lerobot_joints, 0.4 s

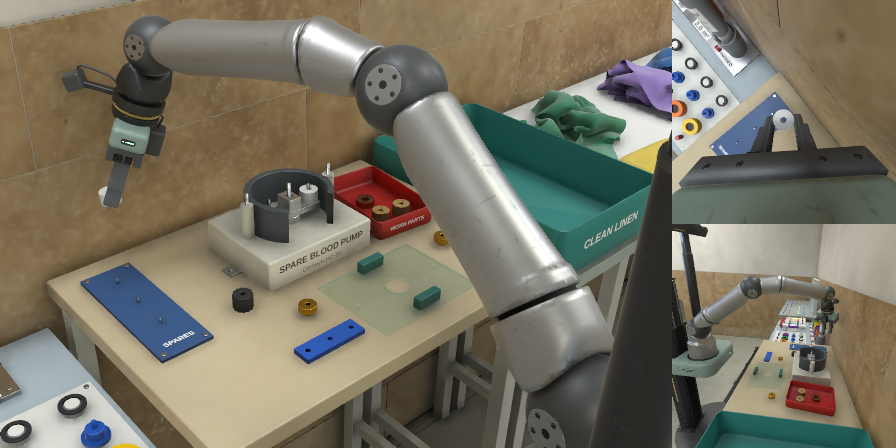R joints 11 49 37 57 -14 66 -40, 733 132 140, 18 28 -94, 83 -56 -1, 28. Torso joints 414. Camera -239 576 710, 64 -57 -52, -66 -75 1
{"j1.pos": 10.9, "j2.pos": 49.2, "j3.pos": 36.8, "j4.pos": 56.6, "j5.pos": -14.2, "j6.pos": 66.2, "j7.pos": -39.7, "grip.pos": 25, "t1.pos": 414.3}

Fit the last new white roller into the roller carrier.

{"j1.pos": 26.3, "j2.pos": 50.3, "j3.pos": 48.4, "j4.pos": 57.9, "j5.pos": -10.0, "j6.pos": 78.7, "j7.pos": -77.5, "grip.pos": 0, "t1.pos": 414.4}
